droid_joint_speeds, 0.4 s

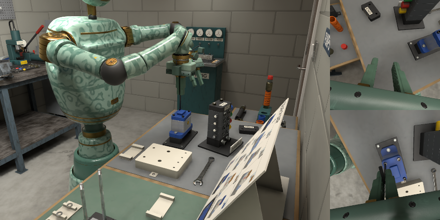R joints 83 11 -63 80 127 -142 -145, 516 -42 193, 0 1 -100, 99 -11 0, 5. L joints 106 55 -106 119 -127 60 24, 516 173 176, 48 -32 -82, -54 -84 0, 30. Torso joints 350. Base. Camera 908 -999 506, -41 84 -35, 90 43 0

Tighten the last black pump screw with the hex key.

[0.22, 0.10, -0.35, -0.01, -0.03, 0.47, 1.37, 1.00, 0.00, 0.00, 0.00, 0.00, 0.00, 0.00, 0.00, 0.73, 0.000, 0.000, 0.000, 0.000]
